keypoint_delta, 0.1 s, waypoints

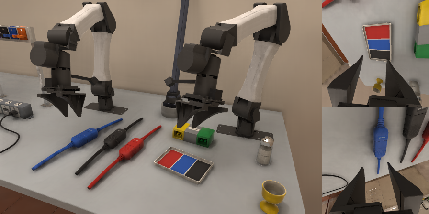R -295 344 695, 2 92 -38, 90 -18 -39, 56. L 77 323 585, -15 93 -32, 78 31 55, 56. Camera 445, 0 42 91, 100 0 0

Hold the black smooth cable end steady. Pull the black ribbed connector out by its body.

R512501455515511554514516549 L397525578526472424496488486
